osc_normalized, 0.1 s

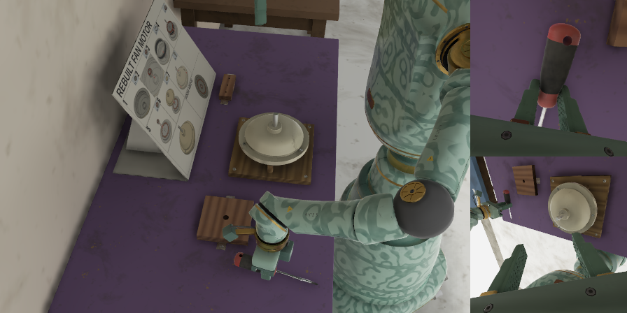R 418 -128 335, 0 60 -80, 1 -80 -60, 60. L 427 380 36, -1 -5 -100, -36 -93 5, 24. Base. Camera 529 1022 1090, -3 -68 -73, -100 4 0

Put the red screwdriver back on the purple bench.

[0.000, 0.000, 0.000, 0.000, 0.000, 0.000, -0.10, 0.001, 0.011, -0.035, 0.018, 0.009, 0.022, 1.00, 0.000, 0.000, 0.000]
